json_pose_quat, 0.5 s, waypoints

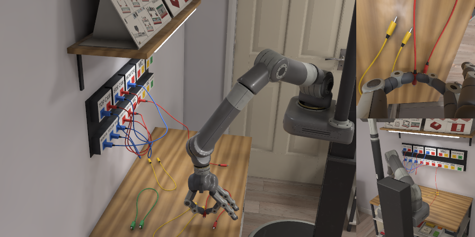R 367 569 831, -13 7 -99, -97 -21 12, 4, tips 0 -16 158, 30 114 165, 0 11 160, -30 112 167. Base. Camera -7 1846 1852, 32 -85 -42, -93 -36 1
{"arm": {"position": [0.367, 0.569, 0.831], "rotation": [0.016, 0.773, -0.630, -0.074], "gripper": 0.004, "thumb": [0.000, -0.016, 0.158], "index": [0.030, 0.114, 0.165], "middle": [0.000, 0.011, 0.160], "ring": [-0.030, 0.112, 0.167]}, "base": [0.000, 0.000, 0.000]}

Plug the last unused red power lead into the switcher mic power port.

{"arm": {"position": [0.378, 0.595, 0.797], "gripper": 0.000, "thumb": [0.000, -0.005, 0.152], "index": [0.030, 0.109, 0.170], "middle": [0.000, -0.006, 0.151], "ring": [-0.030, 0.108, 0.169]}}
